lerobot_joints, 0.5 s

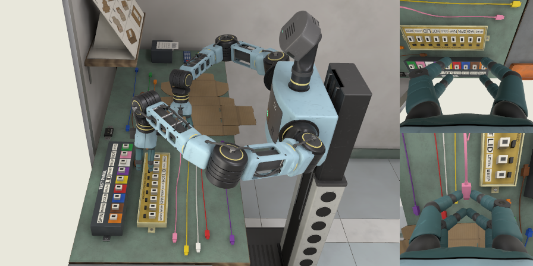R joints 76 57 -81 115 91 -77 57, 430 -148 104, -1 27 -96, 100 -1 -1, 9, tips 18 -12 130, 19 13 131, -19 5 128, -19 -5 128. L joints 106 32 -95 82 100 -93 -41, 540 144 235, 5 0 -100, 1 100 0, 51, tips 19 33 131, 19 -34 131, -19 -34 131, -19 34 131. Torso joints 686. Base. Camera 427 1132 1173, -4 -77 -64, -100 3 4
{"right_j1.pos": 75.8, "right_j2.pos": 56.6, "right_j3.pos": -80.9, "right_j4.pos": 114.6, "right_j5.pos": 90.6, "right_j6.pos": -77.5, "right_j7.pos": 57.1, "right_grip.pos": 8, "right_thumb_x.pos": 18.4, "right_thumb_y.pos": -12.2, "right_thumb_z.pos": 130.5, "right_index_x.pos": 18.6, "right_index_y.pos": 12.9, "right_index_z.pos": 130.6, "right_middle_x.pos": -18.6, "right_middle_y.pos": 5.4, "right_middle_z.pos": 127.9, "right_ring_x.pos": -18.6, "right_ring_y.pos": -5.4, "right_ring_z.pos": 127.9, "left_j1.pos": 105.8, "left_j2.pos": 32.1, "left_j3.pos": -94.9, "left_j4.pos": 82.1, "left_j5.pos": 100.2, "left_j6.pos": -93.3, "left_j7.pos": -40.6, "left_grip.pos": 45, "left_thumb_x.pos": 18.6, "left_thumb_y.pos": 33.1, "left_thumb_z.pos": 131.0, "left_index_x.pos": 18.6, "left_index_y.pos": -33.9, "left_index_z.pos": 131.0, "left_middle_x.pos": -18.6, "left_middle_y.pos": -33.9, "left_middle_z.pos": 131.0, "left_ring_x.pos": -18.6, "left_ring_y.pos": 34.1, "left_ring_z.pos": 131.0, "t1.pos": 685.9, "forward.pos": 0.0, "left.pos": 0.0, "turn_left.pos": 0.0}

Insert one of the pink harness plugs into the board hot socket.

{"right_j1.pos": 56.5, "right_j2.pos": 55.2, "right_j3.pos": -68.4, "right_j4.pos": 112.2, "right_j5.pos": 118.3, "right_j6.pos": -45.5, "right_j7.pos": 33.1, "right_grip.pos": 0, "right_thumb_x.pos": 18.4, "right_thumb_y.pos": 4.1, "right_thumb_z.pos": 123.0, "right_index_x.pos": 18.6, "right_index_y.pos": -13.5, "right_index_z.pos": 116.1, "right_middle_x.pos": -18.6, "right_middle_y.pos": -13.0, "right_middle_z.pos": 117.4, "right_ring_x.pos": -18.6, "right_ring_y.pos": 13.0, "right_ring_z.pos": 117.4, "left_j1.pos": 118.0, "left_j2.pos": 34.7, "left_j3.pos": -89.2, "left_j4.pos": 116.1, "left_j5.pos": 99.0, "left_j6.pos": -92.0, "left_j7.pos": -8.4, "left_grip.pos": 15, "left_thumb_x.pos": 18.6, "left_thumb_y.pos": 14.6, "left_thumb_z.pos": 127.4, "left_index_x.pos": 18.6, "left_index_y.pos": -10.3, "left_index_z.pos": 126.0, "left_middle_x.pos": -18.6, "left_middle_y.pos": -10.3, "left_middle_z.pos": 126.0, "left_ring_x.pos": -18.6, "left_ring_y.pos": 10.5, "left_ring_z.pos": 126.0, "t1.pos": 685.8, "forward.pos": -0.2, "left.pos": 0.1, "turn_left.pos": 0.0}
